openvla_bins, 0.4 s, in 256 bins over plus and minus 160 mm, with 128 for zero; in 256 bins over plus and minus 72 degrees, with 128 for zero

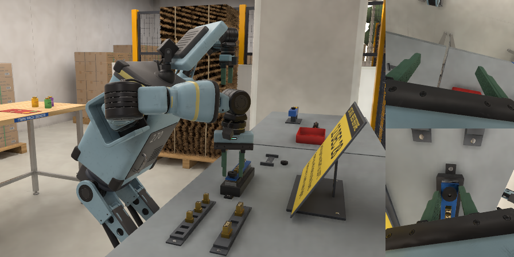R 117 128 1030, -1 98 19, -100 -2 7, 36. L 160 -221 1640, -1 98 20, 35 -18 92, 110. Base. Camera 393, 1 -98 -20

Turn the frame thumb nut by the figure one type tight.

128 128 128 129 45 112 84 128 128 128 128 128 128 255 128 128 128
